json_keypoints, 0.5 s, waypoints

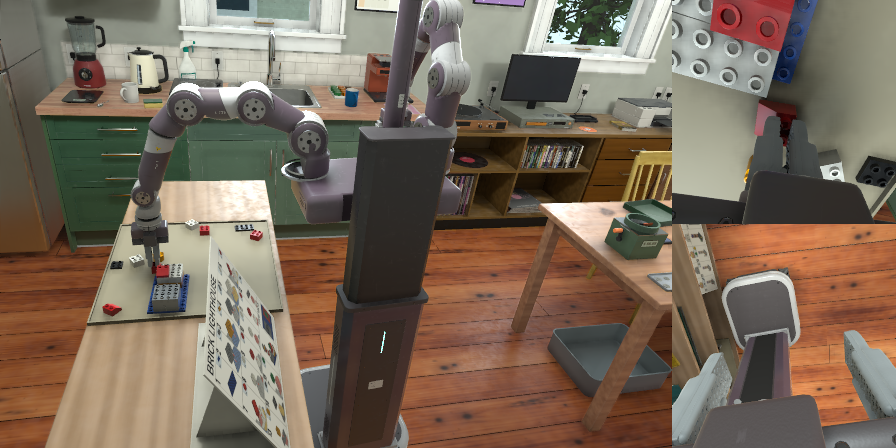R 303 -172 303, 0 0 -100, 0 -100 0, 94. L 115 614 39, 0 1 -100, -1 100 1, 8. Base. Camera -1125 496 866, 82 -28 -50, -28 -96 8
{"right": {"points": [303.4, -171.5, 423.2, 303.2, -114.6, 303.2, 303.2, -228.6, 303.3]}, "left": {"points": [114.6, 613.6, 158.9, 114.7, 628.6, 39.0, 115.0, 600.1, 38.8]}, "base": [0.0, 0.0, 0.000]}

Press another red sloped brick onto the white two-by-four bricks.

{"right": {"points": [303.3, -171.8, 423.2, 303.2, -114.8, 303.2, 303.2, -228.8, 303.2]}, "left": {"points": [113.3, 611.5, 198.8, 115.2, 622.5, 78.9, 112.1, 602.4, 78.7]}, "base": [-0.1, 0.4, -0.001]}
